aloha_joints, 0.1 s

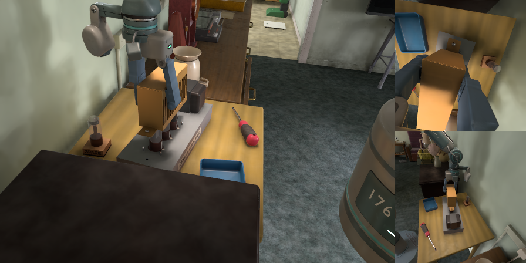R joints 39 45 88 0 47 93, 513 -386 174, -1 0 -100, 75 -67 -1, 62. Torso joints 265. Base. Camera 672 227 519, -36 -75 -56, -92 39 7
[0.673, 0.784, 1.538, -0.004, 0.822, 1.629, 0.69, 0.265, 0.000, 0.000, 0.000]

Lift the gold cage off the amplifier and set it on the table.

[0.678, 0.712, 1.584, -0.004, 0.849, 1.554, 0.56, 0.265, 0.000, 0.000, 0.000]
